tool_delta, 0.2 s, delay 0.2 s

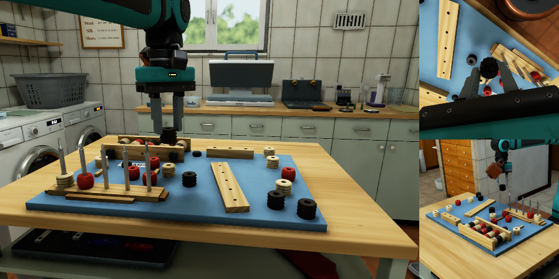R -86 121 540, 0 100 0, -78 0 -62, 36. Camera 1180, 0 26 96, 100 0 0

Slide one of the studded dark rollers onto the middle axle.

R433573475500500500490
